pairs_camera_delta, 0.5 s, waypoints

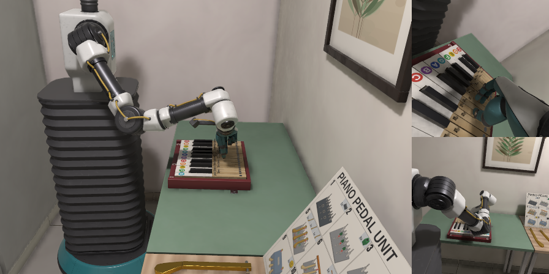R 65 58 1305, 9 89 45, 2 -46 89, 16, tips 15 31 124, 23 62 125, 6 63 125, -10 40 62, -22 39 56. Base. Camera 665, 2 -91 -42

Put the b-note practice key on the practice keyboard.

position x=-23 y=-65 z=-63 rotation rx=+0.1 ry=-0.2 rz=+0.5 grip=+35 thumb thumb_x=+0 thumb_y=-18 thumb_z=+0 index index_x=+0 index_y=+18 index_z=+0 middle middle_x=+0 middle_y=+18 middle_z=+0 ring ring_x=+0 ring_y=+0 ring_z=+4 little little_x=+0 little_y=+0 little_z=+2 | base forward=+0 left=+0 turn_left=+0.0
